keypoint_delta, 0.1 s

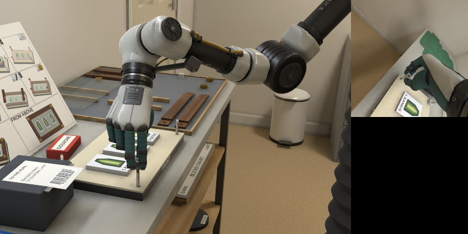R -57 357 714, -1 100 -1, -11 -1 -99, 9, tips 15 33 124, 24 55 125, 6 59 125, -10 43 56, -22 42 51. Base. Camera 434, 1 35 94, 100 -3 0

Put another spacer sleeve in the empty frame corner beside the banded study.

R500509500499500491501500508t501511497i498493497m500496499r500500500l501500500 B500500500
